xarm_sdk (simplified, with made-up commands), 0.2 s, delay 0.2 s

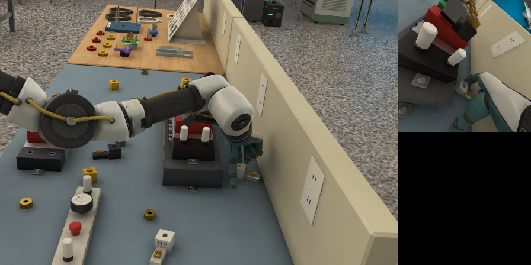R 589 -548 40, 8 -16 -98, 94 35 1, 96, tips 15 -12 123, 25 106 124, 6 106 125, -10 40 66, -21 39 59. Base. Camera -212 -963 564, 75 50 -44, 60 -80 10
arm.set_servo_cartesian([588.9, -548.3, 40.5, 179.2, 10.3, 110.5])
arm.set_gripper_position(850)
arm.move_thumb(14.9, -12.2, 123.0)
arm.move_index(25.3, 106.4, 123.8)
arm.move_middle(6.4, 106.4, 125.1)
arm.move_ring(-10.1, 40.3, 66.3)
arm.move_little(-21.3, 39.4, 59.2)
base.move(0.0, 0.0, 0.0)

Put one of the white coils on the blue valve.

arm.set_servo_cartesian([556.6, -562.6, 38.4, 179.7, 10.2, 110.6])
arm.move_thumb(14.9, -12.3, 123.5)
arm.move_index(24.3, 103.2, 124.8)
arm.move_middle(6.4, 106.7, 125.8)
arm.move_ring(-10.2, 39.7, 65.9)
arm.move_little(-21.0, 39.5, 59.1)
